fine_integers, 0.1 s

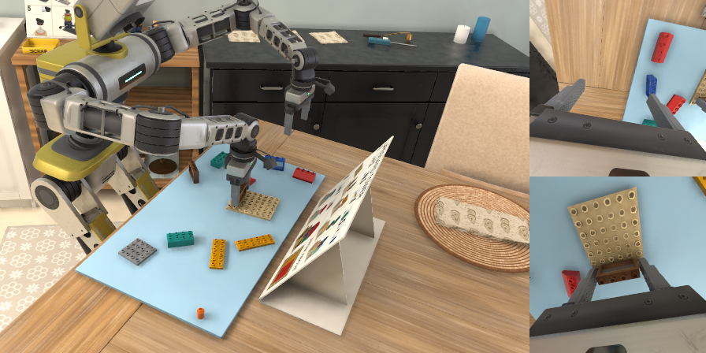R 429 0 38, 0 0 -100, 5 -100 0, 73. L 488 293 130, 0 0 -100, -14 -99 0, 110. Base. Camera 796 -969 835, -24 78 -58, 93 35 8
42927,37,3815,-31400,-733,-31,7306,48797,29299,12967,-31311,2232,3,11000,0,0,0

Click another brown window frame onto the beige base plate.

42932,38,4412,-31401,-740,-11,7806,48807,29300,12954,-31311,2232,1,11000,-17,-5,-1
